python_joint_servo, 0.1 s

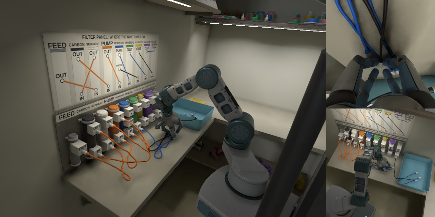R joints 45 -68 34 102 37 48 40, 559 -116 880, 1 -43 -90, 73 -62 30, 23, tips 0 -21 158, 21 0 157, 0 21 157, -20 0 157. Torso joints 579. Base. Camera -102 664 1472, 64 -65 -40, -68 -72 8
arm.servo_j([0.778, -1.184, 0.599, 1.777, 0.639, 0.834, 0.692])
arm.gripper.move(0.023)
arm.move_thumb(0.000, -0.021, 0.158)
arm.move_index(0.021, 0.000, 0.157)
arm.move_middle(0.000, 0.021, 0.157)
arm.move_ring(-0.020, 0.000, 0.157)
torso.move(0.579)
base.move(0.000, 0.000, 0.000)

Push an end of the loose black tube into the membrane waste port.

arm.servo_j([0.779, -1.184, 0.599, 1.777, 0.638, 0.834, 0.692])
